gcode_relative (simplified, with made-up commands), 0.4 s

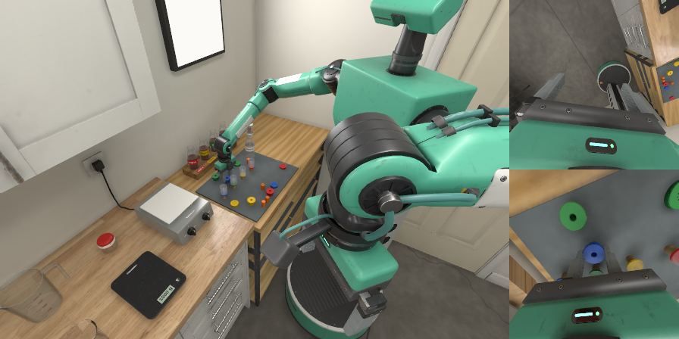R 534 -427 47, 0 0 -100, -85 -53 0, 38. L 542 450 588, 0 0 -100, 0 -100 0, 110. Base. Camera 689 583 932, -23 -74 -64, -95 30 -1

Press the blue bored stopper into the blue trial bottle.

T1 G91 G1 X-8.9 Y-46.5 Z59.1 A0.0 B0.0 C0.0 S28.0
